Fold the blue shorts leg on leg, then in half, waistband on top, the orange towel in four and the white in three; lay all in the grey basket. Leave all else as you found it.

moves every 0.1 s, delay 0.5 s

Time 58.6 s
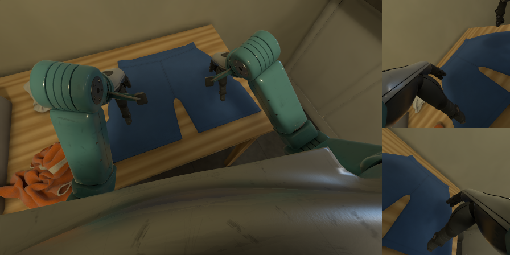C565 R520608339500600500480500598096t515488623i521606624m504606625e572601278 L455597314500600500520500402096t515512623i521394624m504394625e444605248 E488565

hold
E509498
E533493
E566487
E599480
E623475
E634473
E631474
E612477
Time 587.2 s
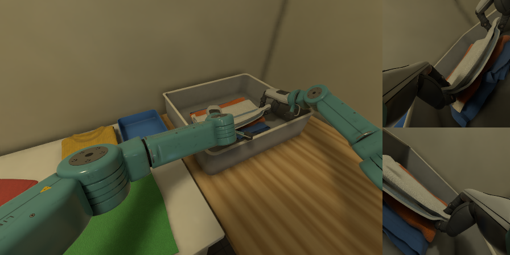C541 R575605399481592535456460580004t519524624i520543623m505542623e595566293 L519605370498592539505539408004t514475624i520457623m505456624e459564290 E494541

R503504498499501499500 L501504498
R502503498499501499500 L500503499
hold
hold
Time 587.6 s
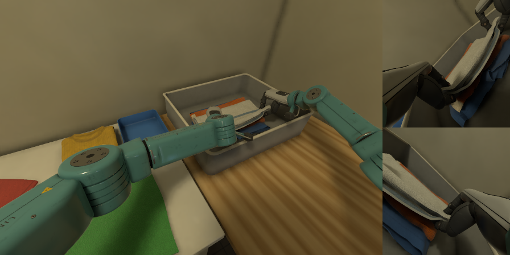C541 R575606398482592534456462581004t519524624i520543623m505542623e596567293 L519606370498593538505538408004t514475624i520457623m505456624e459564289 E494541

R501500500
hold
R501500499t499525493m500495497 L499500499t503477493i498514492m500507496
R502501493t498519496i500496498m500504500 L499501493t503483496i500504497m499498499
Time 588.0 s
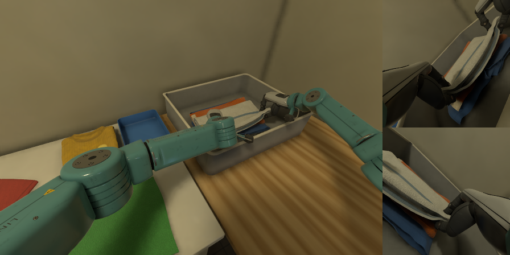C541 R575608397483593532457464582004t519524624i520543623m505542623e596567292 L520608369498593536505536407004t514475624i520457623m505456624e460565289 E494541

R503502487t497506499i501516502m499517502 L499502488t501496499i501483503m499486501
R503501488t496496501i500526503m499528503 L499501490t501505501i501471503m499475502
R502500493t496493501i500528501m498526501 L500499494t500508501i500476501m501472502
R501499496t498491501i499522500 L500498497t500510501i499481499m501480500
R501499496t499496500i500510499 L500498497t500504500i499492499m501492499
R502498496i500502500m500502500 L500498496i499497500
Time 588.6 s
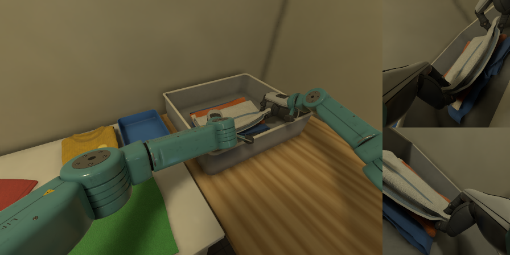C541 R576608396483593532457464582005t519524624i521544623m506544624e598568291 L520608368498593536505536407004t514475624i521456623m504455624e459566289 E494541

R502498496 L501498495m500501500
R502498496t500501500 L501498496
R501498496 L501498496
R502499497 L500498497
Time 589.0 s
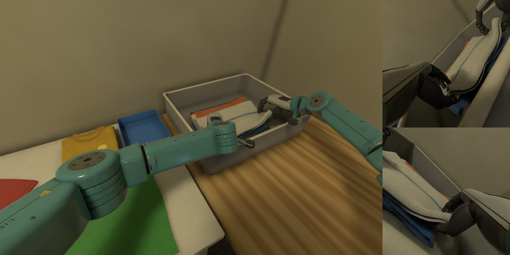C541 R577609393483593532457464583037t515520625i521572626m504572625e602569287 L519608365498593536505536407037t515480624i522429625m504426626e457567289 E494541

R501499497 L500498497
R501498498 L500498498
R501497498 L500498498
R501496498 L500496498
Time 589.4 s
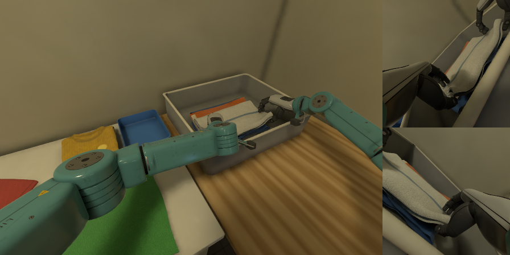C541 R577608391483593532456464583041t515519625i521575625m504574625e604568286 L520608363498593536505536407040t515481624i521426625m504425625e456567289 E494541

R501495498 L500494498
R501492498 L500492498
R501489498 L500490497e497492503
R501487498 L500488497e497489504
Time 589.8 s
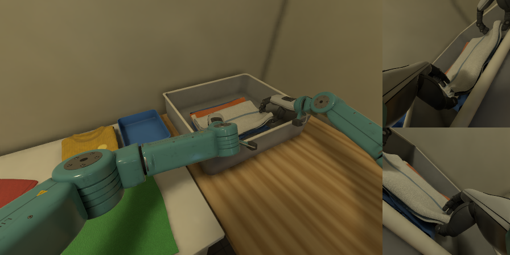C541 R578607390483593532456464583040t515520625i521575626m504574625e605568285 L520607362498593536505536407040t515481624i521426625m504426625e455567290 E494541

R501486498 L500486498e497488505
R501485498 L500485498e497486505
R501483498 L500483498e497486504
R502481497 L501481497
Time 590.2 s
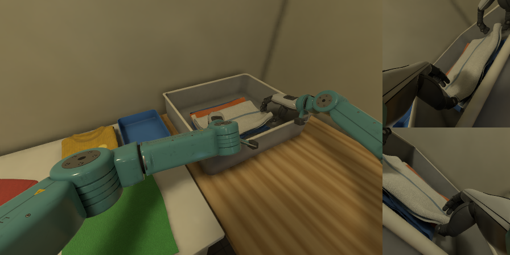C541 R578605389483593532456464583040t515520625i521575626m504574625e607567284 L520604361498593536505536407040t515481624i521426625m504426625e454566290 E494541

R502479497 L501480497
R501479498 L501479497e498484504
R501480498e505489500 L500480498e497480504
R501484498 L499483498e498484503
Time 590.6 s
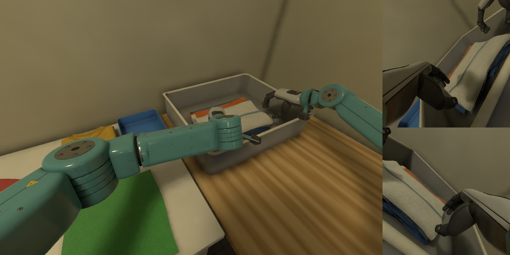C541 R579599388483593532456464583040t515520625i521575626m504574625e609565283 L520599360498593536505536407040t515481624i521426625m504426625e453561292 E494541

R501487499 L500487498e499490501
R500493499 L500493499
hold
R500500500 L500500500
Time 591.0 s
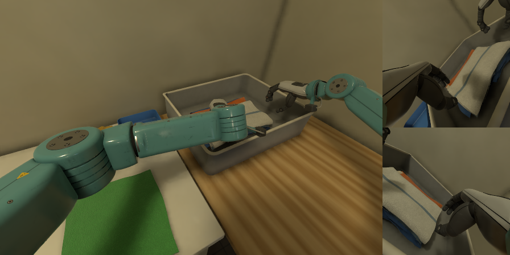C541 R579590387483593532456464583040t515520625i521575626m504574625e611562283 L520590358498593536505536407040t515481624i521426625m504426625e452556293 E494541

hold
hold
hold
hold
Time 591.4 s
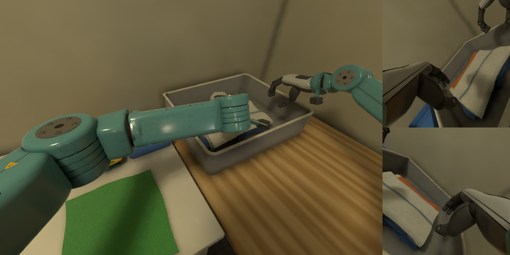C541 R580585386483593532456464583040t515520625i521575626m504574625e612559282 L520585358498593536505536407040t515481624i521426625m504426625e452551294 E494541

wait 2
R500496497500501500500t500495500i500505500m500505500 L497496498t500506500i500494500m500494500
R500491493t500489500i500510500m500510500 L494491495t500512500i500488500m500488500
R500487490501502501500t500484500i500515500m500515500 L490487493501500500500t500516500i500483500m500484500
R500485489501502501500t500482500i500517500m500517500 L488485492t500518500i500482500m500482500
R500484488501502500500t500482500i500518500m500518500 L485484492501500500500t500516500i500485500m500482500e482487503
R499483486501502500500t501484499i500516499m500517500 L484484490501500500500t500514500i500486499m500484500e480481503
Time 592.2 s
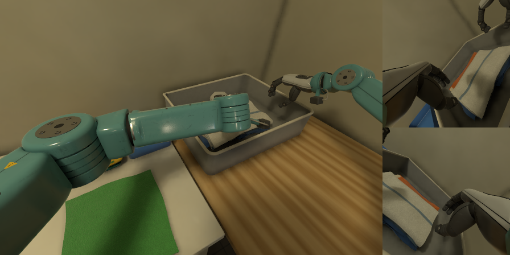C541 R580585386483593532456464583040t515520625i521575626m504575625e612559282 L520585358498593536505536407040t515481624i521426625m504425625e452551294 E494541

R500484484501502501500t501489498 L482484489t500510499e479483502
R500485484501502501500i500504499 L481485489500500500500t500506499i500495499e479489501
R500487484 L481487489501500500500
R500489483500502500500 L480489489
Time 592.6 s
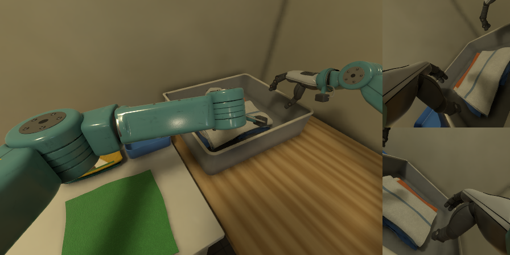C541 R580579382484593533459463583075t515502625i521592626m504592626e615557279 L515579355498593537505537407078t515499624i521406626m504406625e447549295 E494541

R501492483501503500500 L479491490
R500493482501503501500 L477493490
R501494480500504501500 L474494489500500500500
R501494479500504500500 L471495488e471496494
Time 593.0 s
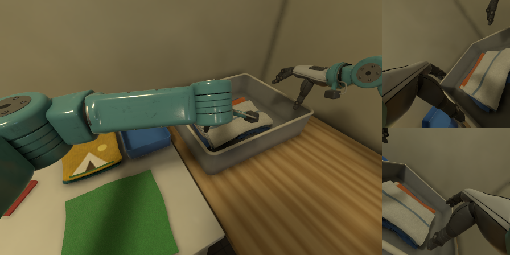C541 R580572376484592535462461584096t516489623i521604625m504606626e620554274 L508573350498592538505538408096t515511623i521394624m504394625e438543296 E494541

R502495477500504500500 L469495487501500500500
R502494476500504500500 L467495486
R502495475500504500500 L465495486
R502495475500504500500 L464495486
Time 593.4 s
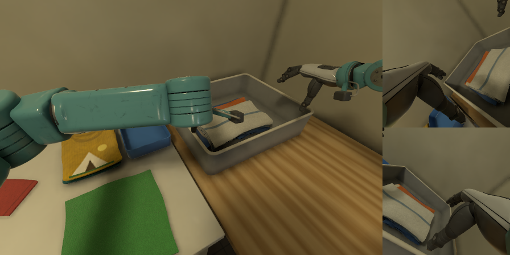C541 R580569368485592537466460585096t516488623i521606624m504606626e625551267 L498569346498592539505539408096t515512623i521394624m504394625e429542295 E494541

R502495474500504500500 L464495486e465497484
R503496475501504500500 L464496486500500501500e465496482
R502497475500504501500 L465496487e466497480
R502497476500504501500 L466496488501501500500e467499477
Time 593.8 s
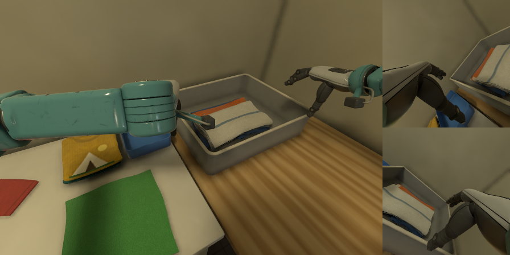C541 R581567359488592538471460587096t516488623i521606624m504606626e629548259 L485567340499591541505541409096t515512623i521394624m504394625e415541292 E494541

R503496478500504500500 L468497488
R503497479500504500500 L469498488
R502498481500504500500 L472498490
R502499483500504500500 L475498491
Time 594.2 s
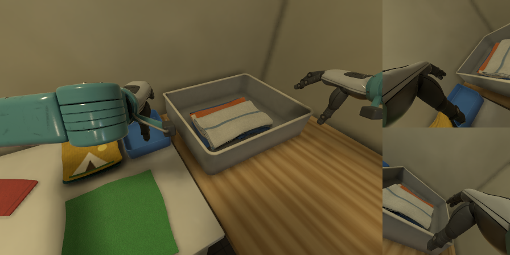C541 R582565348490591540477459588096t516488623i521606624m504606626e632542248 L469565334498591541504541409096t515512623i521394624m504394625e400540285 E494541

R501499486500504500500 L479499493500500500500
R501499489501504500500 L483500495
R501500493 L491500497
hold
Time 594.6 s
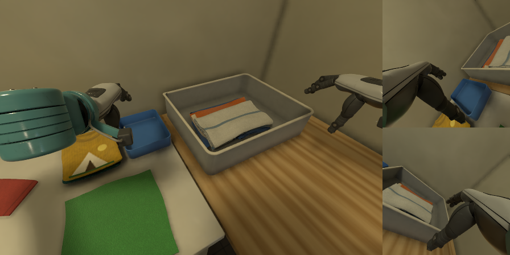C541 R583563338492591541482458589096t516488623i521606624m504606626e634536239 L456563329499591542503542409096t515512623i521394624m504394625e387540275 E494541

L500500500
hold
hold
hold
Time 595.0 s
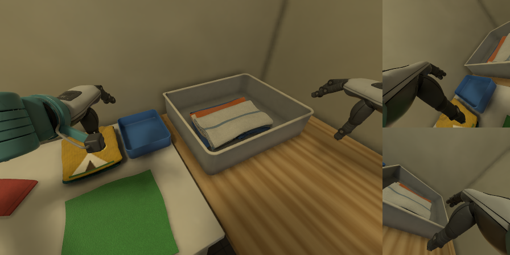C541 R584563333494590542487457590096t516488623i521606624m504606626e634532233 L448563326499591542503542409096t515512623i521394624m504394625e379541266 E494541

hold
hold
hold
hold
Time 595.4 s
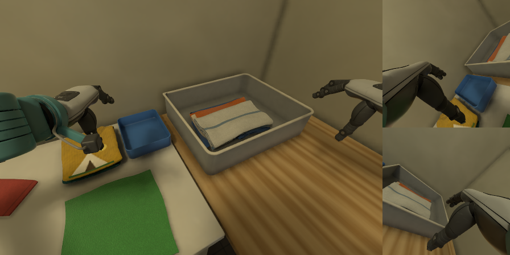C541 R584563332494590542488457590096t516488623i521606624m504606626e634532232 L448563326499591542503542409096t515512623i521394624m504394625e378541266 E494541

hold
hold
hold
hold
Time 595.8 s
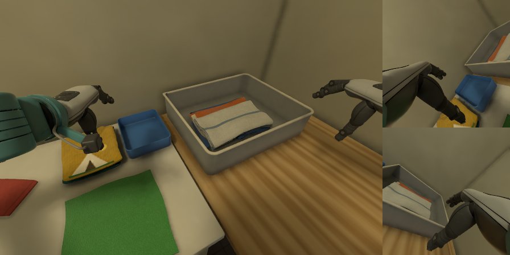C541 R584563332494590542487457590096t516488623i521606624m504606626e634532232 L448563326499591542503542409096t515512623i521394624m504394625e378541266 E494541

hold
